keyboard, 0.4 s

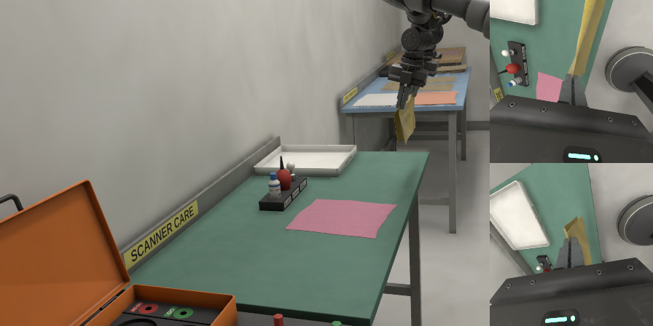R 556 349 1974, -23 96 12, 87 26 -42, 2. L 462 349 1781, -23 97 12, 87 26 -43, 2. Base. Camera 625, -3 27 96, 99 10 0

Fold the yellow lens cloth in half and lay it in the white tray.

R> w1 q1 x2 L> q1 x2 B 81 0 0.0
